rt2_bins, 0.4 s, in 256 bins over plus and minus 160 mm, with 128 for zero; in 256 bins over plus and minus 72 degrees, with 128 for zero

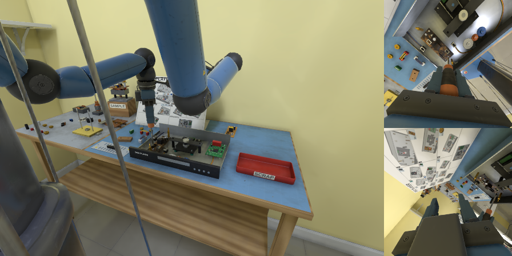R 517 -402 242, 59 54 -60, -75 8 -66, 50. L 409 -194 166, 0 0 -100, -100 0 0, 30. Base. Camera -269 -182 436, 87 -24 -43, -26 -97 1

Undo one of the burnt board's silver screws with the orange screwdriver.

0 128 128 128 128 128 128 118 128 127 128 128 128 43 255 128 128 128
